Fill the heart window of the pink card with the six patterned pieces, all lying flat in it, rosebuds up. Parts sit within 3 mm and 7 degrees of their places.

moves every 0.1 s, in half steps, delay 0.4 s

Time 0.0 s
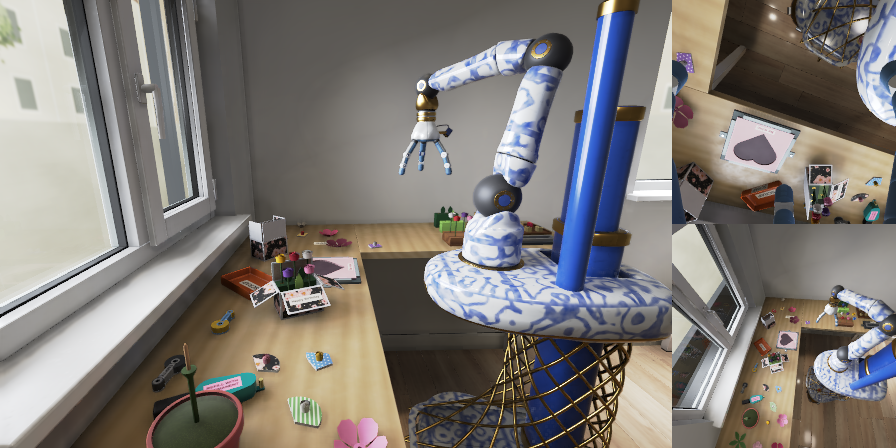C515 R576527524501600500487501401142t500418647i571541647m429541647e630457463

hold
R500494500
R500480500e500482500
R500464500e500464500
R500452500e500454500
R500448500e500456500
R500452500e500458500
R500458500e500458500
R500472500e498458501
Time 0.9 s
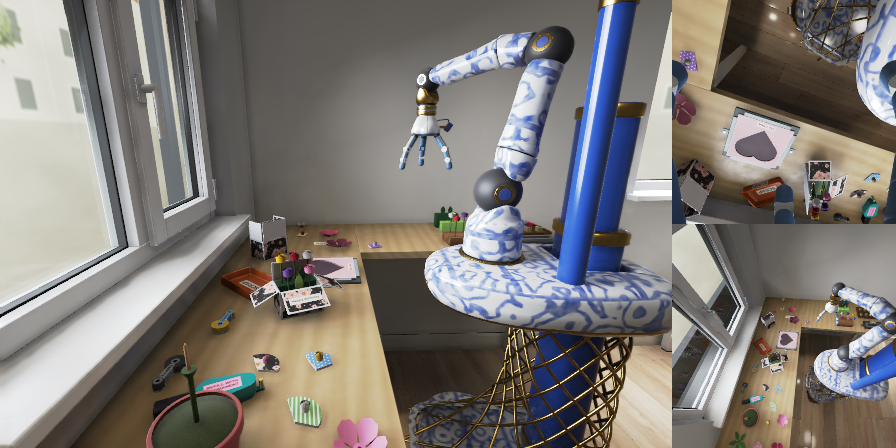C515 R576520524501600500487500401142t500418647i571541647m429541647e630451463

R500488500e498474501
hold
hold
hold
hold
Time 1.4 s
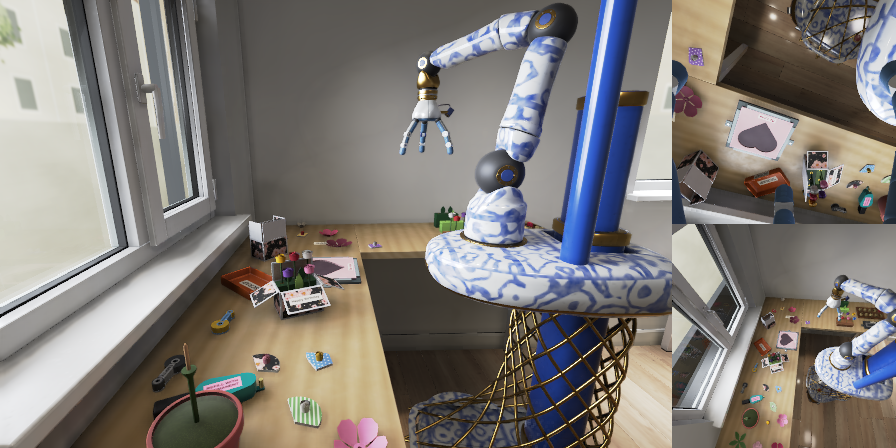C515 R576511524501600500487500401142t500418647i571541647m429541647e630441463

B501499500
B506494500
B515486500
B526477501
B535469501
B540463501
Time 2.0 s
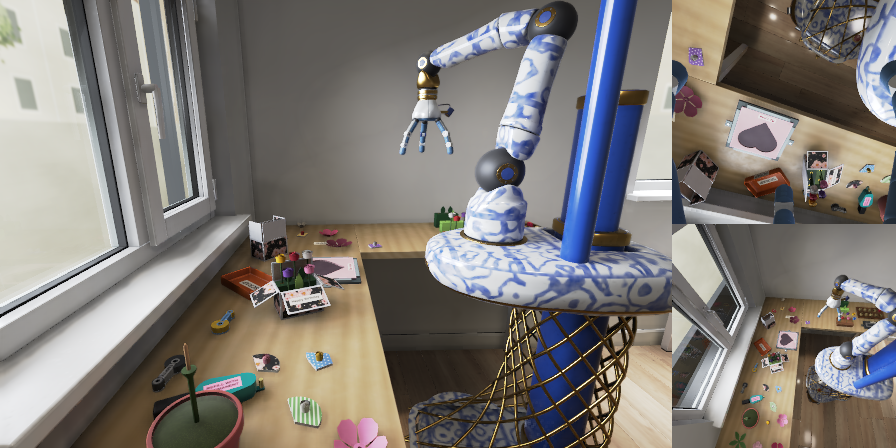C515 R576511524500600500487501401142t500418647i571541647m429541647e629441464

B544460501
B547458502
B547458502
B545459502
B541463501
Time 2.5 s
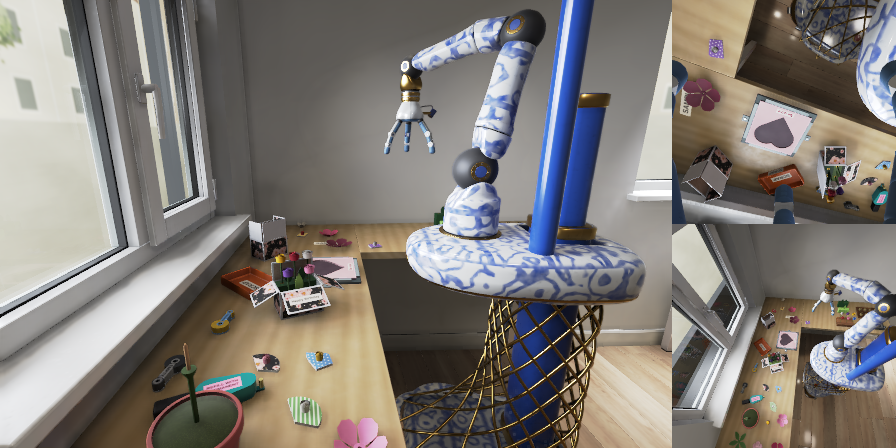C515 R562511541500600500487501401142t500418647i571541647m429541647e613441482

B534469501
B526477501
B515486500
B506494500
hold
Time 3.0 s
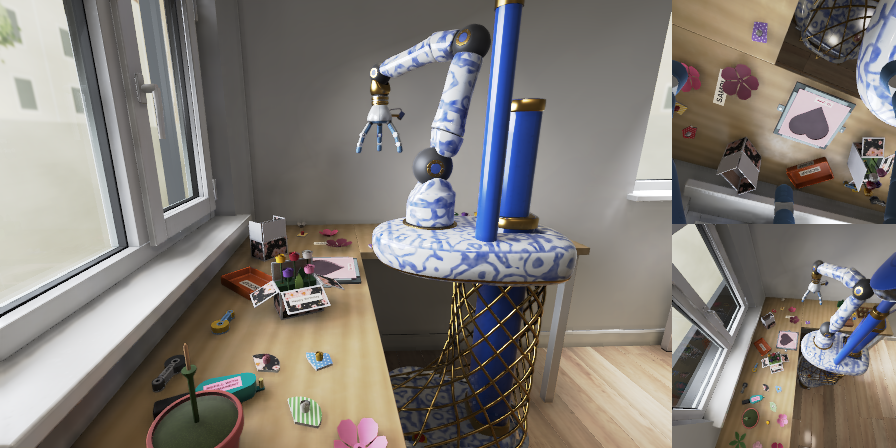C515 R541512564501600500488500401142t500418647i571541647m429541647e594441505

hold
hold
R498500501
hold
hold
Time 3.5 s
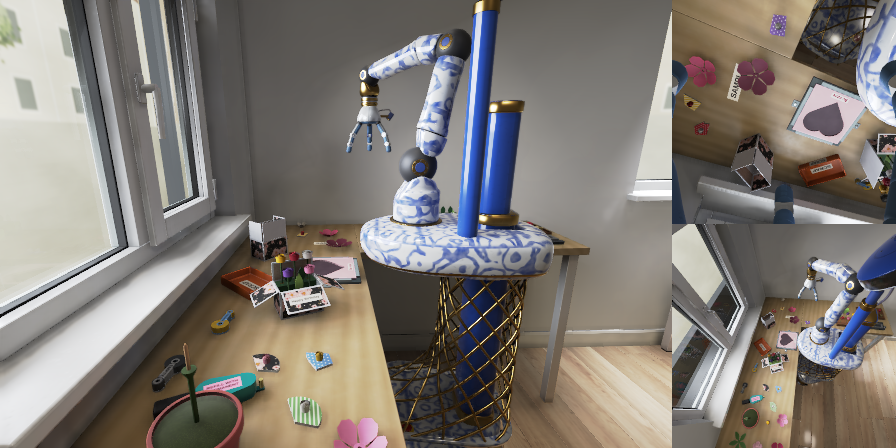C515 R536511570501600500488500401142t500418647i571541647m429541647e590441509

R501510502500506500500t500503500i497499500m503498500
R503522503500514500500t500509500i492496500m507496500
R504538505500532500500t500512500i490494500m510494500
R505550506500552500500t500510500i491494500m509495500
R505556506500564500500t500507500i491494500m509495500
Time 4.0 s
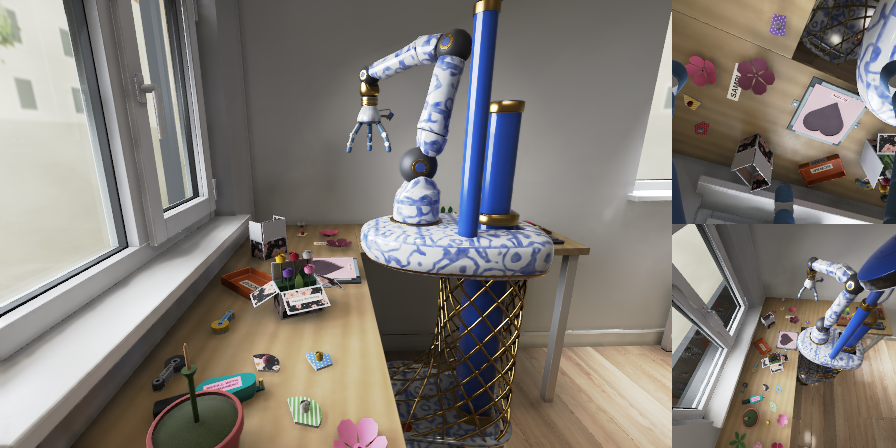C515 R536512570501600500486500401142t500419647i570540647m430540647e590441509

R507554506500570500500t500506500i491495500m509495500
R507552506500570500500t500505500i491495500m509495500
R507552506502568499500t500506500i491495500m509495500
R505554506502568499500t500507500i491495500m509495500
R506554508501570502500t500508500i490495500m509494500
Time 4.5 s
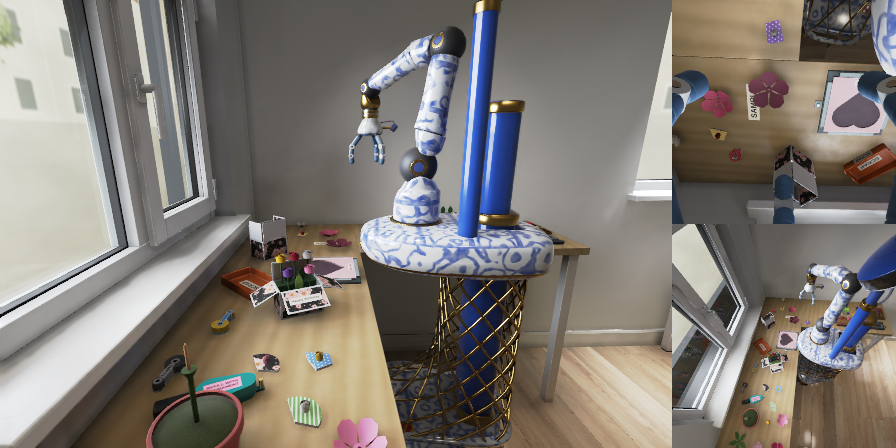C515 R538525571500600500444500417112t500434647i555531647m445532647e584440508

R506552508501570502500t500508500i490494500m510494500
R507552506500570500500t500508500i490494500m510494500
R505552506500568500500t500508500i490494500m511494500
R505552506500570500500t500508500i489494500m511494500
R506552508500570500500t500511499i489493499m511494499
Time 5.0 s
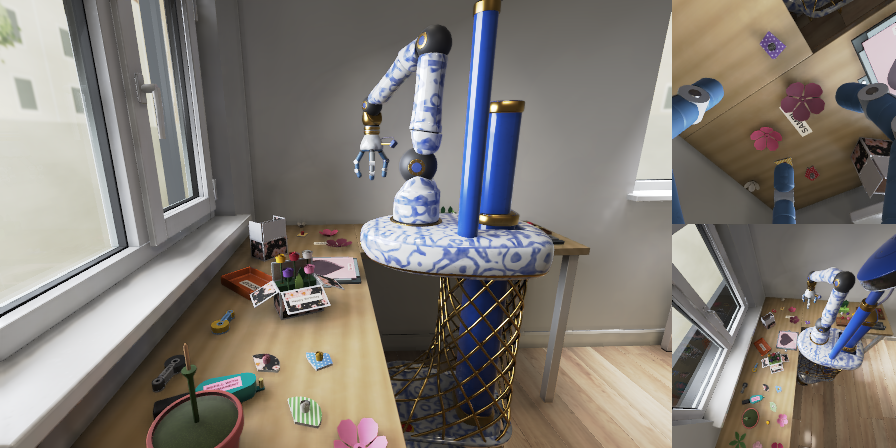C515 R539539573500600500406500467083t500445647i541524647m459524647e574438510

R507552506502570499500t500512499i495497499m505497499
R507552506502568499500t500512500i495497500m505497500
R507554506501568502500t500512500m504498500
R506554508501568502500t500501500i497498499m503498499
R506552508500568500500t500508497i486492495m514492495
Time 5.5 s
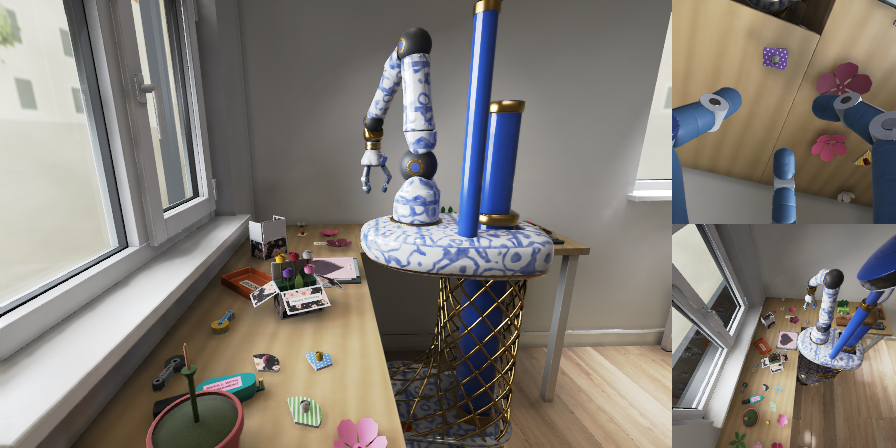C515 R541553575501600500405501530050t500461646i526515647m474515647e560439515

R505552506500570500500t500504500i499500500m501500500
R505552506501568502500t500507499i494497498m506497498
R508554507501568502500t500498501i506503502m495503502
R507554506500566500500t500500501
R505554506500552500500
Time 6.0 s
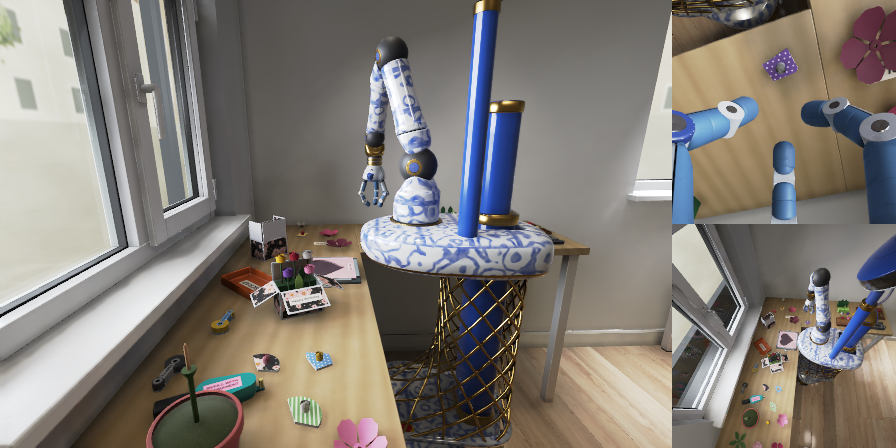C515 R543568576500600499441501581028t500473645i517510644m483510644e545443524

R504550505502536499500
R503538503502520499500
R503524501501506502500e489514520
R501510502e496508511
R500504500e500502504
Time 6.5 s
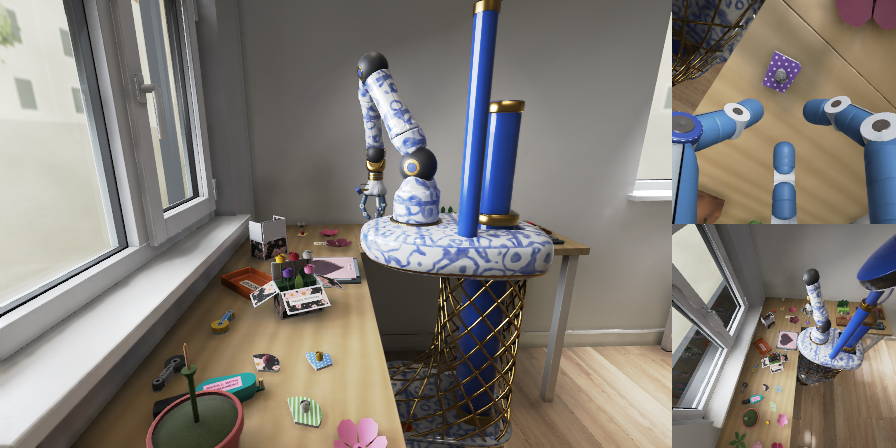C515 R544582578500600500488500599035t500474647i522513646m479513646e534451535

hold
hold
R499508498t500503500i498499500m502499500
R501518497t500503499i497498499m503498499
R500538496t500510496i487493495m512493495
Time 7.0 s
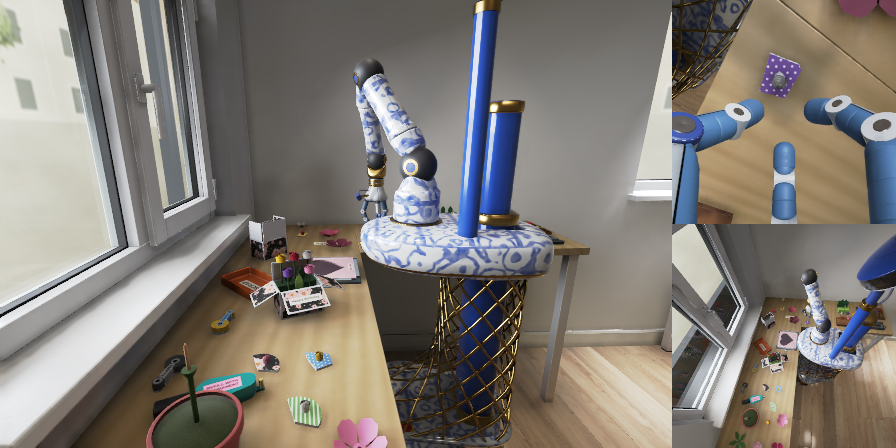C515 R544586578500600500491500600035t500474647i523513646m478513646e533453538

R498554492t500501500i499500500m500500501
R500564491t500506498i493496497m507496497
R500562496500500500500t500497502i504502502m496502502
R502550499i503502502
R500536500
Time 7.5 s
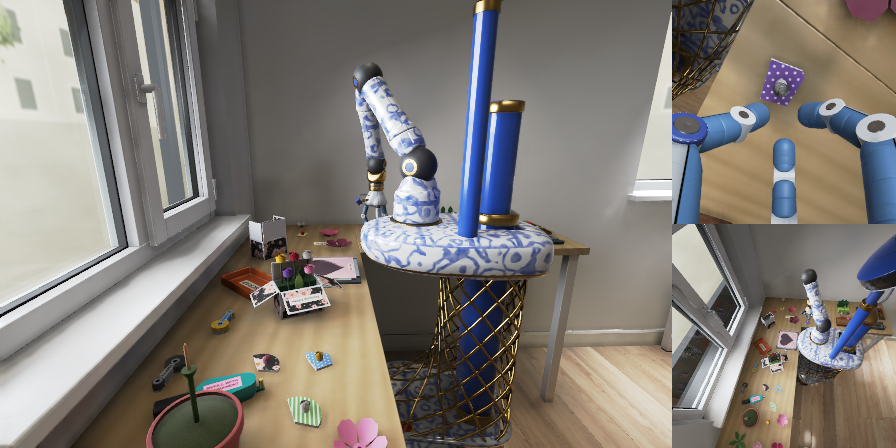C515 R544593577500600500491500600019t500481644i515509644m485509644e532456545

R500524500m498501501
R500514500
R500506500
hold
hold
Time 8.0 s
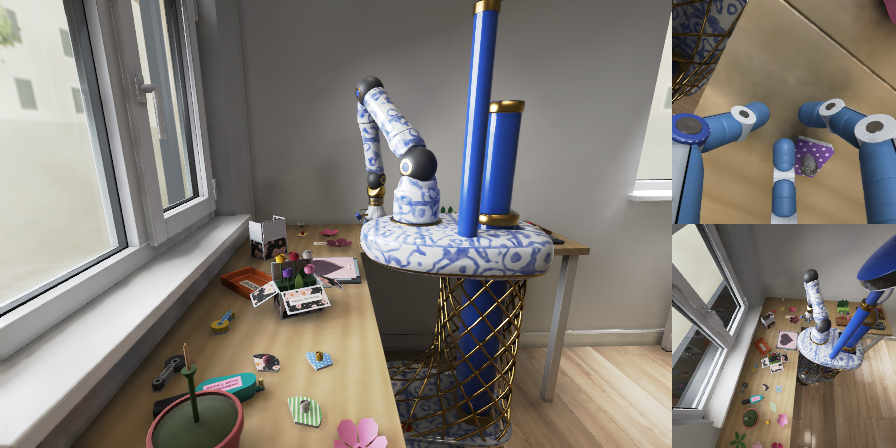C515 R544605576500600500491500600027t500479646i519511646m482511646e536464557

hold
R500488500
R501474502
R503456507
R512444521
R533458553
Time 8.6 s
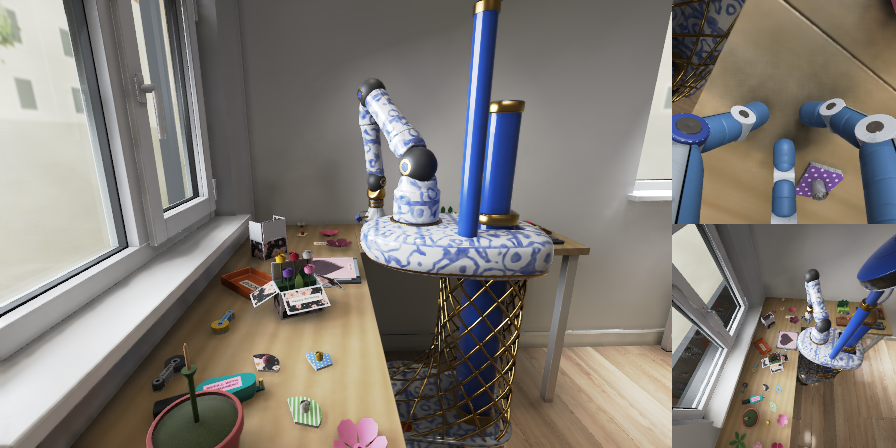C515 R544606576500600500491500600027t500478646i519511646m481511646e537464558

R553484581
R554514583
R539532561
R519540533
R508540512
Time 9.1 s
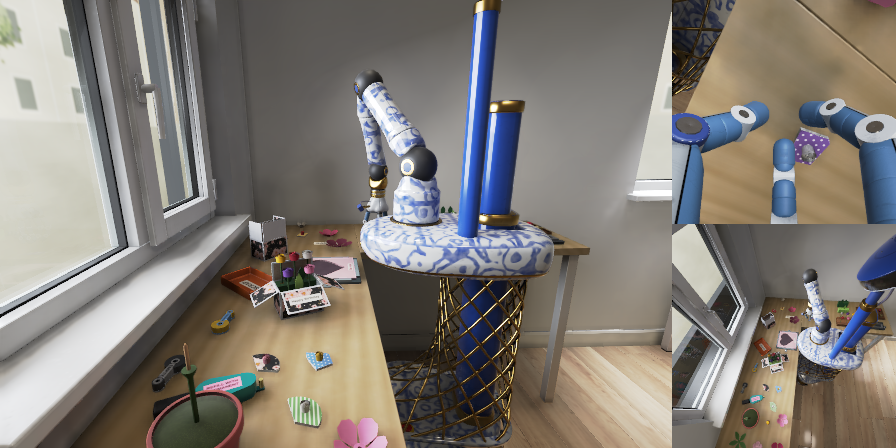C515 R549596584499600500491500600027t500478646i519511646m481511646e535461553

R501532502502500499500
R499520498
R500508500
hold
R500500500
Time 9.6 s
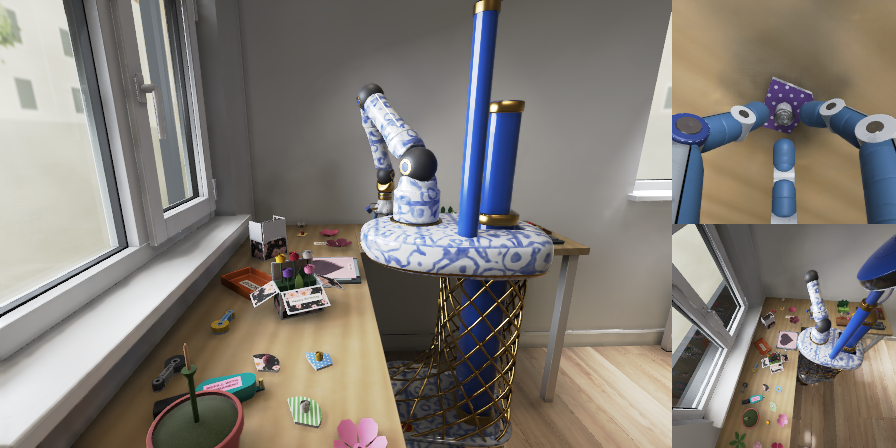C515 R556604595500600499491501600027t500478646i519511646m481511646e537469564

hold
Rt500502500i498499500m502499500
Rt500505500i496498500m503498500
Rm504498500
Rt500505500i496498500m504498500
Rt500504500i496497500m504498500
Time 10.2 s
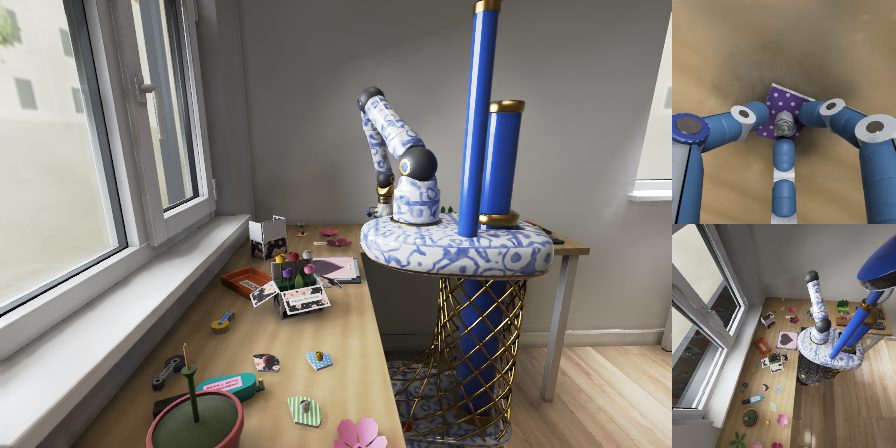C515 R556606595500600500491500600026t500479646i518511646m482511646e538470564

Rt500501500i498499500m502499500
Rt500506497i492495496m507496496
Rt500511494i486491491m514492491
R500498500t500510495i488493493m512493493
R500490500t500511495i487492492m513493493
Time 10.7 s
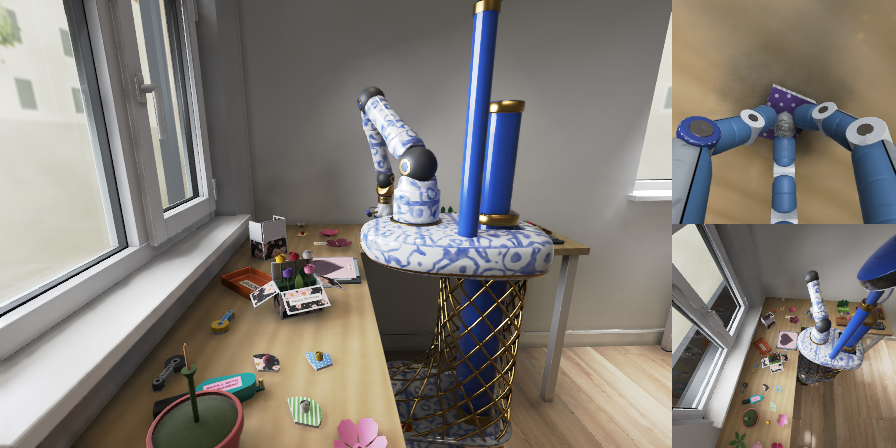C515 R556606595500600500491500600015t500485647i514508647m487508646e538470564

R499478498t500512494i486491491m514492492
R499456498
R495438494500498500500
R479434468500492500500i485490491m515491492e481452434
R459444440500488500500t500514493i483489489m517490490
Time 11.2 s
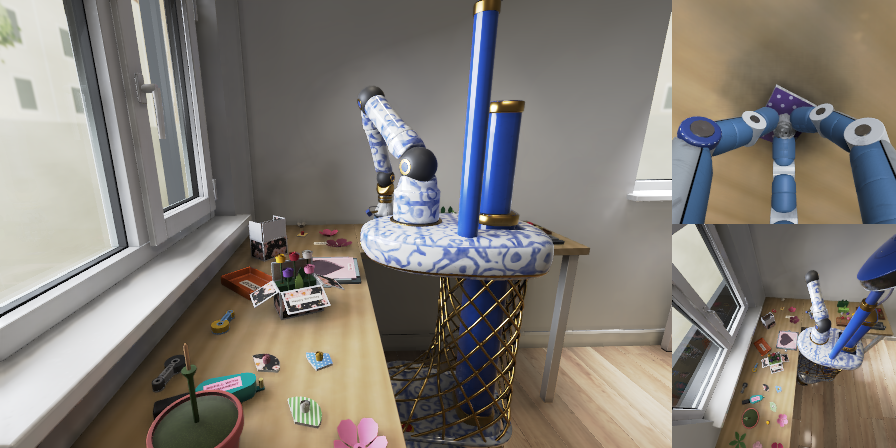C515 R556604595500600500491500600010t500487645i512507645m488507645e537469563

R438466418500484500500t500515492i481488487m519489488
R423488408499482498500t500516491m519489487
R414498408497480499500
R408500410498480501500t500510495i487492493m513493493
R406500411498480501500t500511495i487491492
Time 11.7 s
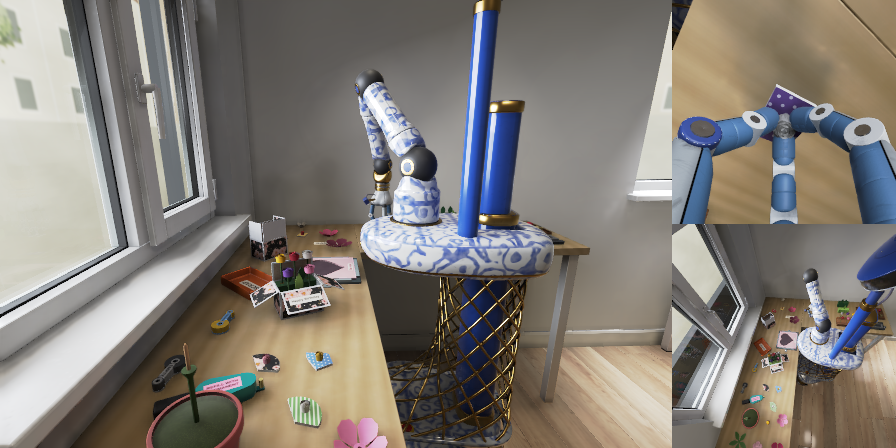C515 R548590584500600501483499599010t500487645i511507645m489506645e534456546

R407500408498480501500t500512493i485490490m515492491
R412500404498480501500t500514492i483489488m517490489
R421498400498482501500i482489488
R430498391498482501500t500514492m518490488
R440498384498480501500t500515492
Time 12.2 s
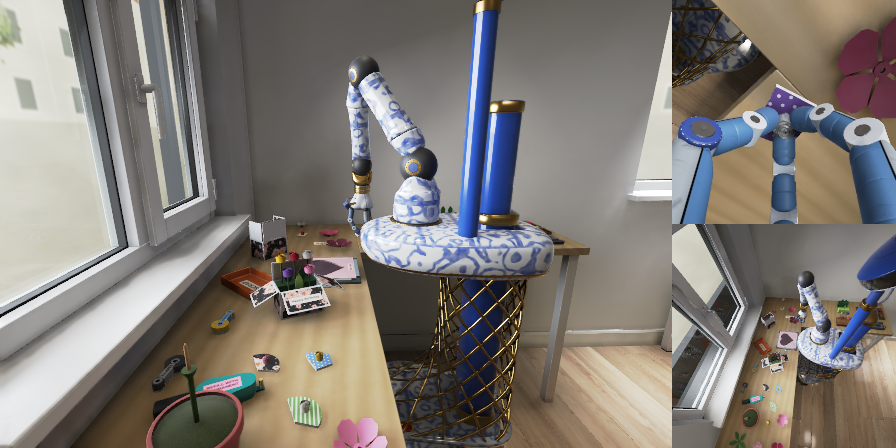C515 R525590560501600500465500594010t500487646i512507645m489507645e527452528

R452498381498480501500
R461502381498480501500i482488488e499498421
R471514394498484501500
R482528413498488501500
R493540451
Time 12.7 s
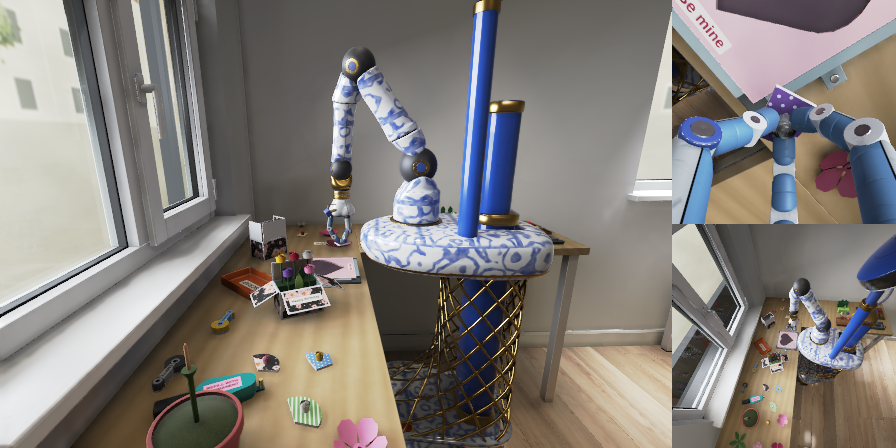C515 R508589531501600501450500586010t500487645i511507645m489507645e523450507

R501544478
R502536495
R500524500
Rt500513494i485490491m515491491
R501502502t500510495i488492493m512493493
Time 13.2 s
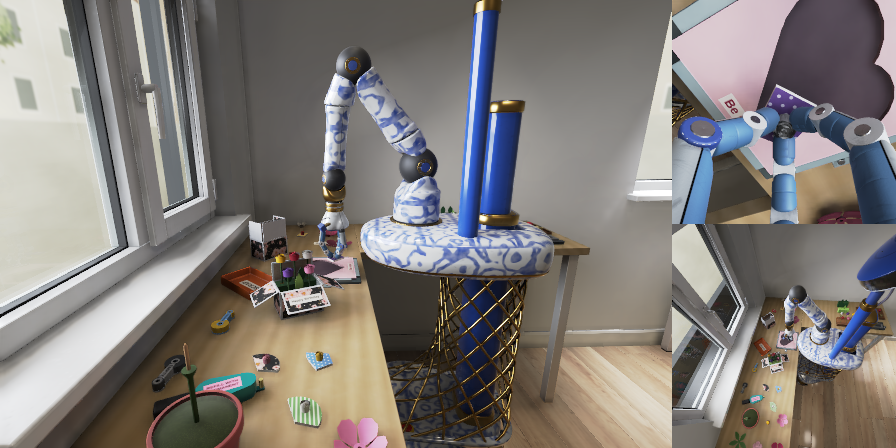C515 R504597513501600500442500582010t500487645i512507645m489506645e517455502

hold
R500500500i488492493m511494494
R500500500500498500500t500510495
R500502500500494500500
R500504500500488500500
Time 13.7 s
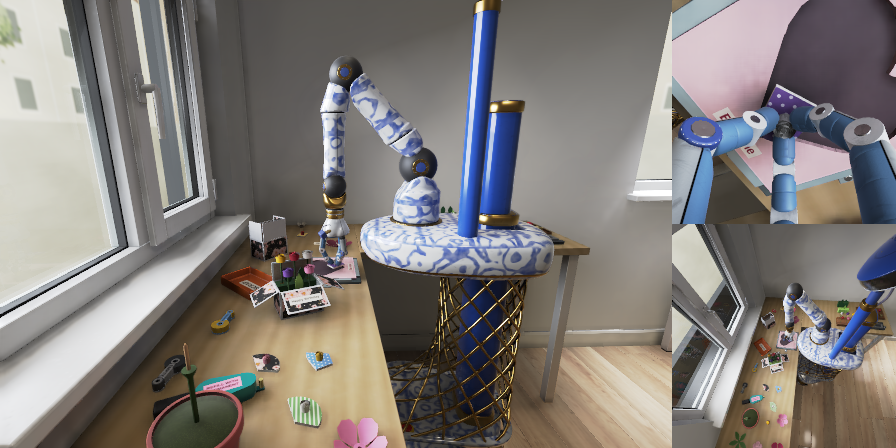C515 R505601513500600500442500582010t500487646i512507645m489507645e514457510

R500504500498486501500i489492494
R500504500498486501500
R501506502500490500500
R500508500t500509495m510494494
R502508499i489493493
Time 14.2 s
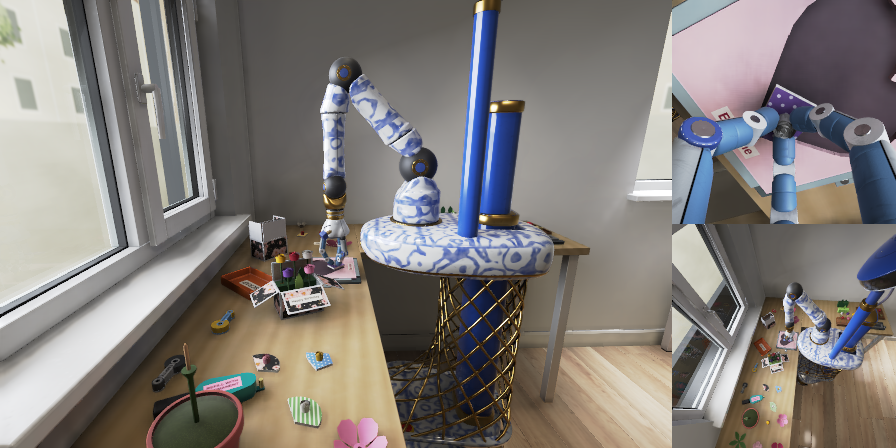C515 R504601512500600499437501577011t500487646i512507646m489507645e514458512

R504506500
R504504500
R503502501t500510495i489492493m511493494
R502502499t500511495i488492493m512493493
hold
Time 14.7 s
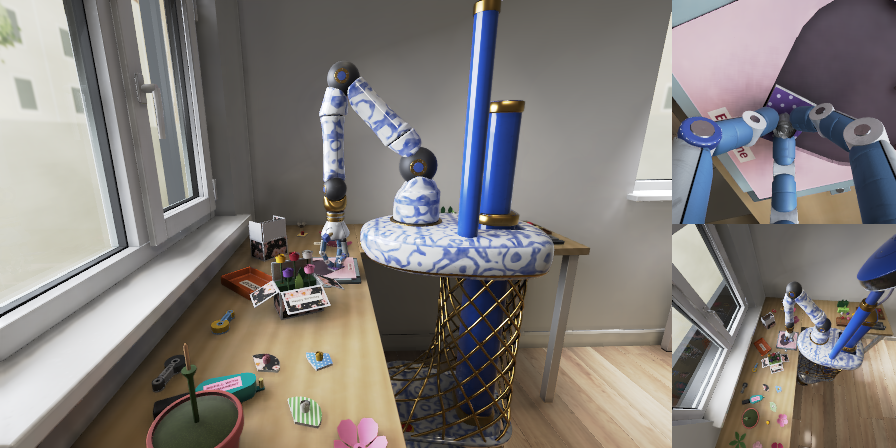C515 R505603512500600499433501574011t500487645i512507645m488507645e512459517

hold
R500498500t500509495i490493494m510494494
Rt500503498i497498498m503498498
R500498500t500499500i501500500m499500500
Rt500499500i501501500m499501500
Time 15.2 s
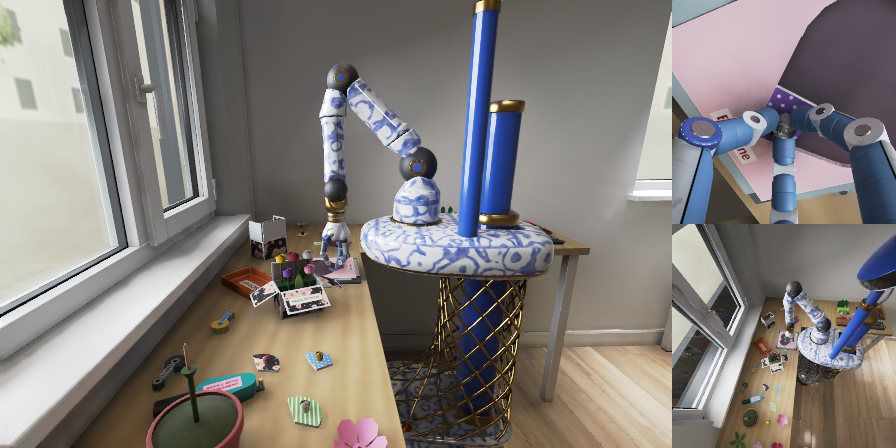C515 R505604512500600499433501574010t500487646i512507645m488507645e512460518

R500496500t500498500i501501500m499501500
R500496500t500498500i502501500m498501500
R500494500t500494500i505503500m495503500
R501494502t500493500i506503500m494504500
R501488502499500498500t500494501i505503501m495503501
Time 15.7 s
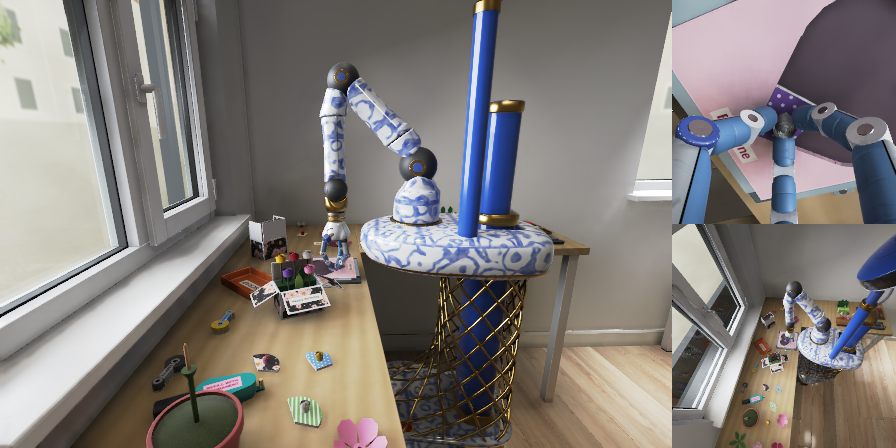C515 R505603512500600499433501574015t500485646i514508646m486508646e512459517

R498476501t500496501i504502501m496502501
R492456506
R490440518
R482446552501504502500
R471464590501506502500
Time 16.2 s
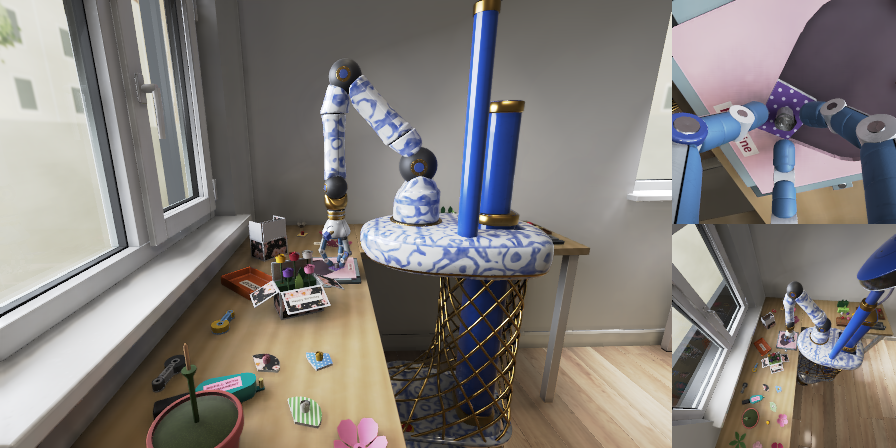C515 R505600513501600499433502574030t500477646i520512646m480512646e515456510

R459480618500506500500
R456488624502506499500
R457492623502508499500e457532535
R457494623502508499500e456536538
R454494625503508501500
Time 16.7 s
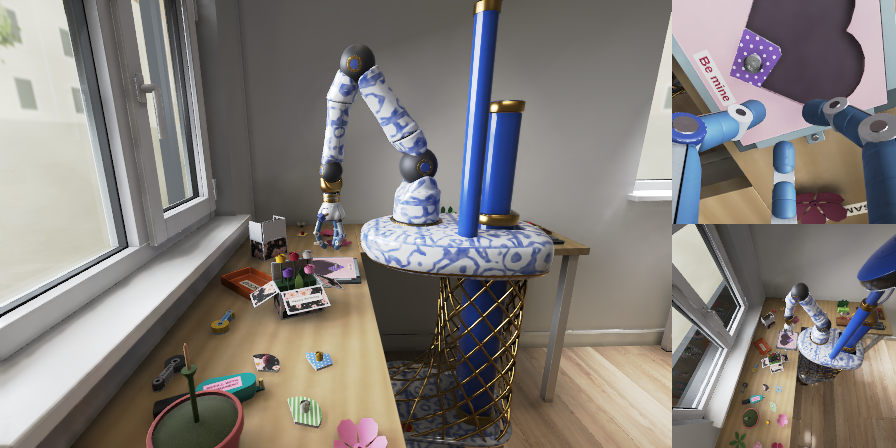C515 R499589530500600498436501577032t500476647i521512647m479512646e520452504

R455492622503508501500
R456492624503506501500
R456492624503506501500
R456492624503508501500
R455492622503508501500
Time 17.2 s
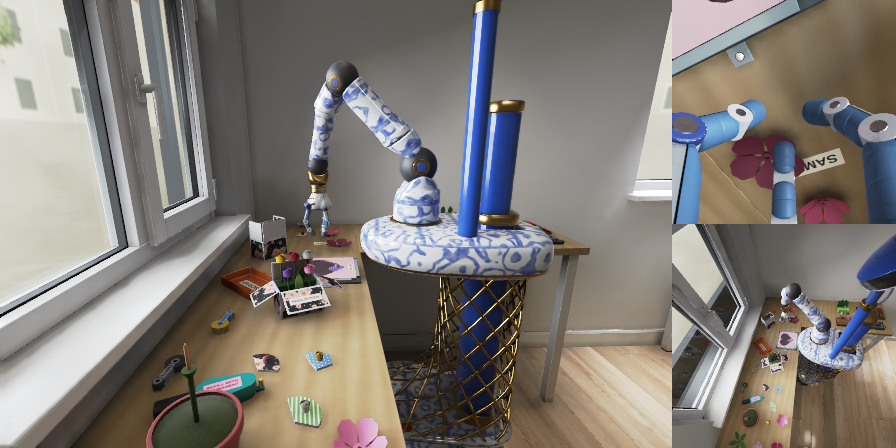C515 R487587562501600499441501581032t500476647i521512647m479512646e510462516

R455494622501508502500
R456494619501506502500e482572572
R460494609503506503500
R463496596503504503500
R470502578
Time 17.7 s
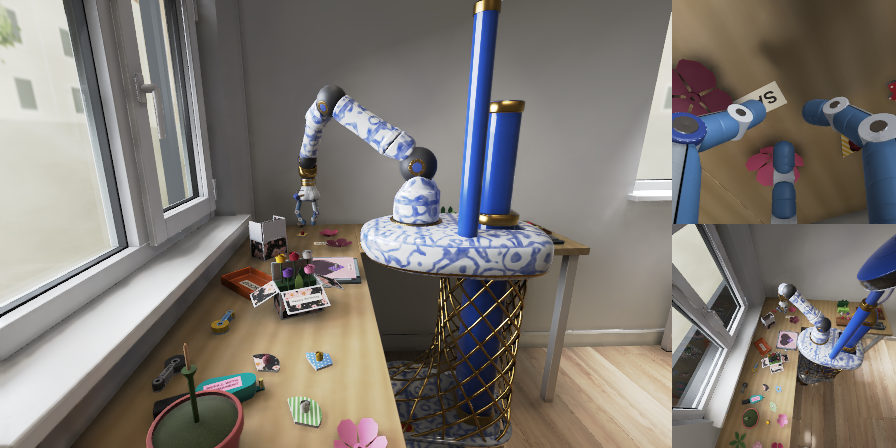C515 R475585594501600499447502585032t500476647i521512647m479512646e502477534

R478506557501502502500
R485508535
R489508520
R493506510
hold
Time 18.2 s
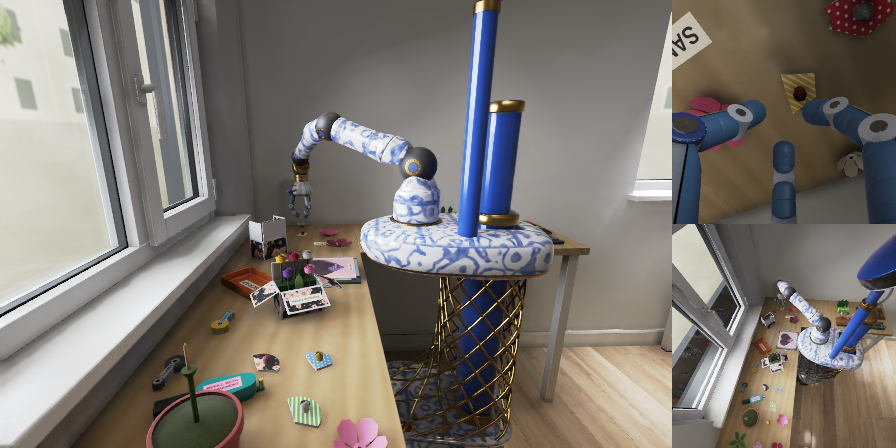C515 R467585618501600499450501587032t500476647i521512647m479512646e501494550

hold
hold
R500508500t500502499i498499499m501499499
R500520500t500506498i493496497m507496497
R502538499t500502500i498499500m501499500
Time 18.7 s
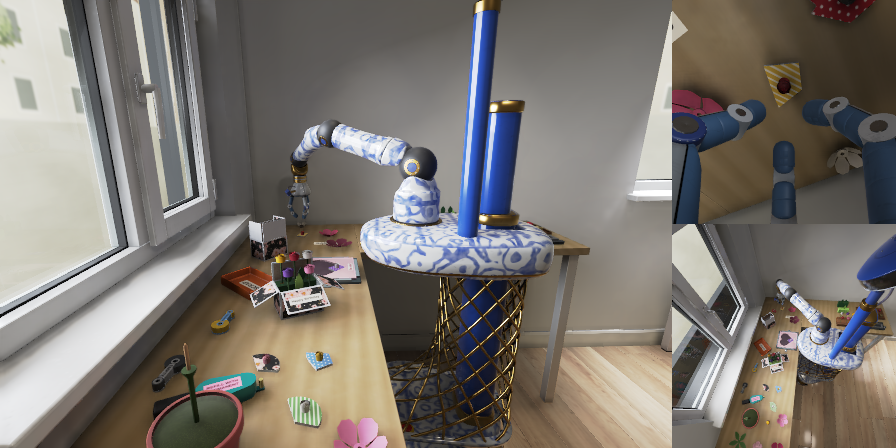C515 R465586620500600500450500587032t500476647i521512647m479512646e502497553

R502554499t500505498i493496497m507496497
R500562500t500498501i502501502m498501502
R498560501t500498501
R500550500i504502502
R500536500
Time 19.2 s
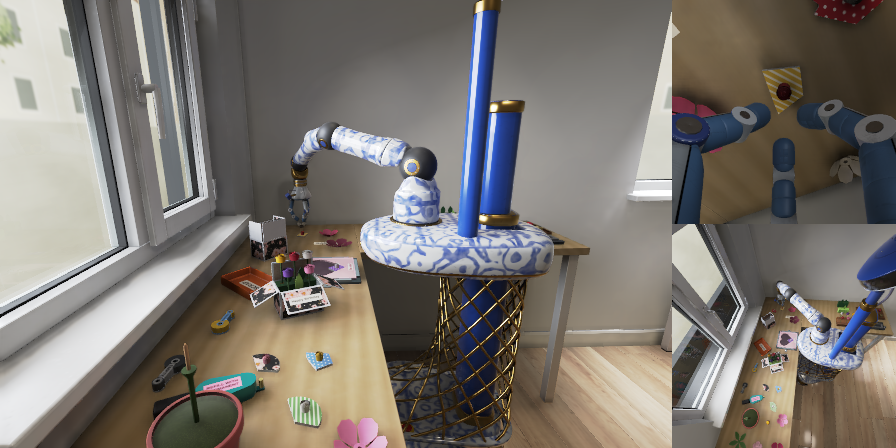C515 R466594620500600500450500587023t500480646i517510645m483510645e501501554

R500524500
R500516500
R500506500
hold
hold
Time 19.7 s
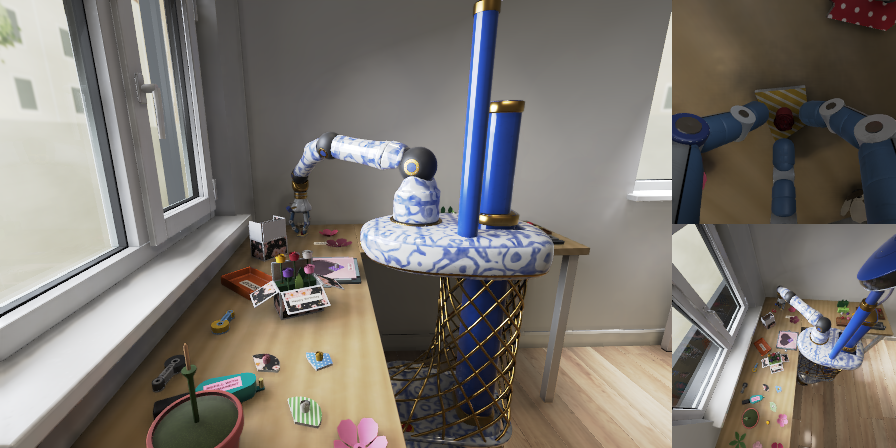C515 R465606620500600500450500587027t500478646i519511647m481511647e501509556

Rt500505500i495497500m505498500
hold
Rt500505500m505497500
Rt500505500i495497500m504497500
Rt500505498i493496497m507496497
Rt500513494i483490490m517490490
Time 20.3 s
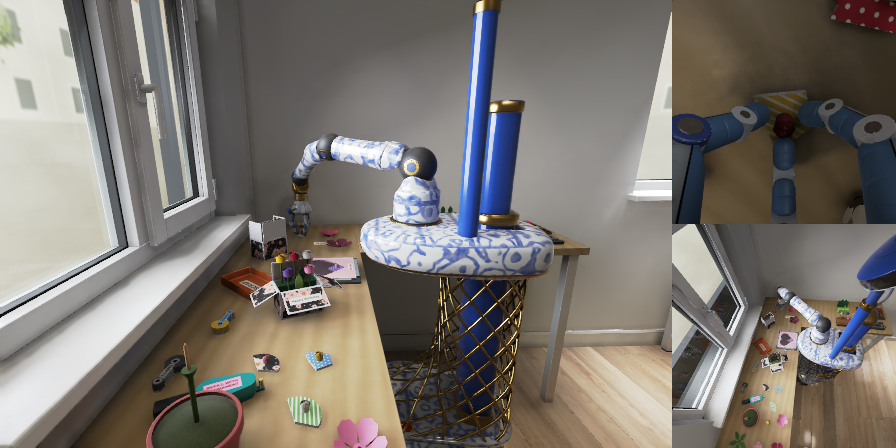C515 R465607620500600500450500587021t500482647i516509647m484509647e501509556

hold
Ri485492491m514492491
R500494500
R500484500
R501464497
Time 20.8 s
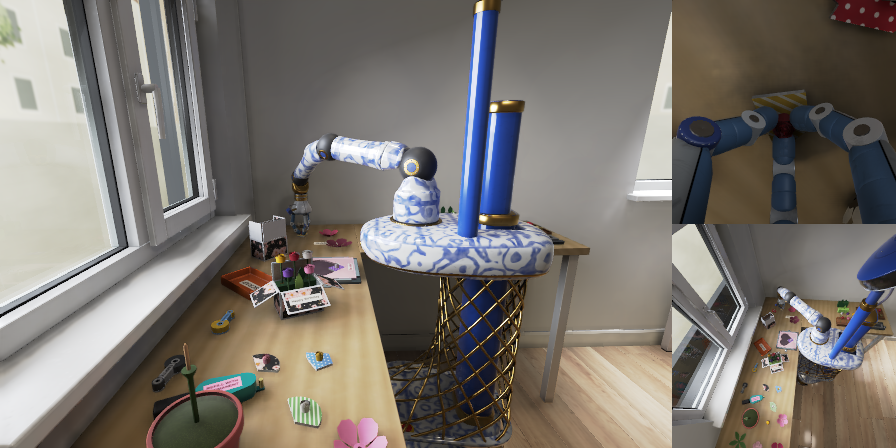C515 R465607620500600500450500587011t500486646i512507646m488506646e501509556

R501442497500498500500e497466484
R507432477500490500500e494440468
R518436443500480500500
R531454409500472500500
R538476386499466498500
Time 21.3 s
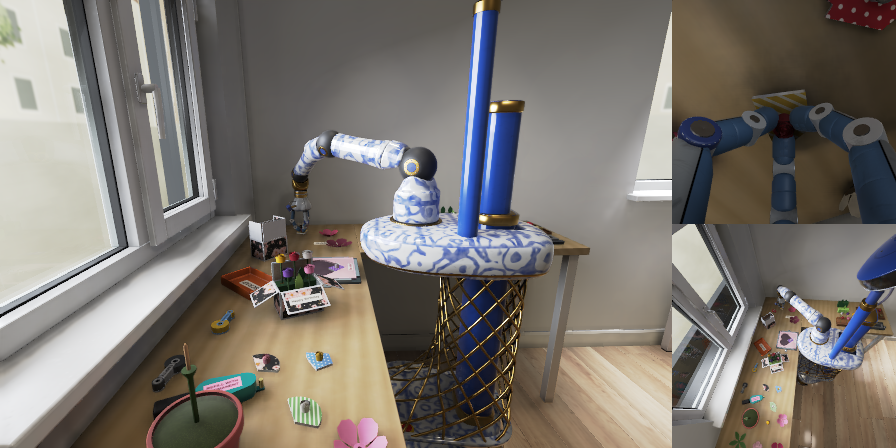C515 R466599620500600500450500587011t500487646i512507646m488506646e501504554

R542492375499462498500
R543496373499460498500
R542498371499460498500
R540498372498462496500
R542500371498462496500e531444437
